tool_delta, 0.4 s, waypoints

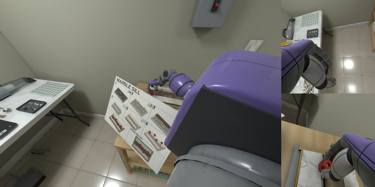R 94 501 586, 1 100 0, -76 1 65, 21, tips 15 29 124, 24 63 126, 6 68 126, -10 40 66. L -563 45 23, 14 91 -40, 30 -42 -85, 30, tips 15 -24 125, 23 -69 125, 6 -69 125, -10 -40 66. Base. Head -49 41. Camera 549, 0 66 75, 100 0 0

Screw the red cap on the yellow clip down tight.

R499501501500500569483t502513496i499493497m500492497r500500495 L500499500500500500499t500500500m500500501r500500500 B500500500 E501500
